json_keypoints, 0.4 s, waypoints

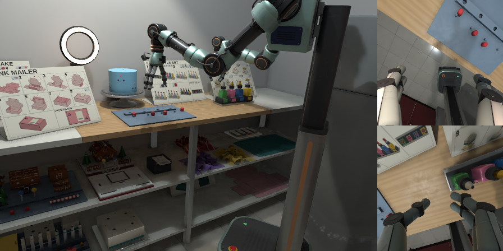R 525 -415 177, -1 -1 -100, -74 -67 1, 39, tips 0 -28 145, 12 28 146, -12 27 147. L 590 196 220, 0 0 -100, 0 -100 0, 126, tips 0 75 145, 12 -74 147, -12 -74 147. Base. Camera -117 1307 466, 41 -86 -32, -89 -45 6
{"right": {"points": [525.5, -413.2, 296.8, 546.4, -394.8, 176.5, 502.8, -434.2, 177.2], "thumb": [0.0, -28.3, 145.1], "index": [11.5, 27.7, 146.4], "middle": [-11.5, 27.4, 147.0]}, "left": {"points": [590.1, 196.1, 339.6, 590.0, 123.1, 219.6, 589.9, 269.2, 219.7], "thumb": [0.0, 75.1, 145.5], "index": [11.5, -74.1, 146.5], "middle": [-11.5, -74.1, 146.5]}, "base": [0.0, 0.0, 0.000]}

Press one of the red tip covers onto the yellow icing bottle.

{"right": {"points": [533.4, -397.8, 288.2, 554.1, -378.1, 168.0, 512.4, -419.6, 168.5], "thumb": [0.0, -28.0, 145.0], "index": [11.5, 27.7, 147.1], "middle": [-11.5, 27.2, 147.0]}, "left": {"points": [589.6, 195.8, 339.7, 589.6, 122.9, 219.6, 589.5, 269.0, 219.8]}}
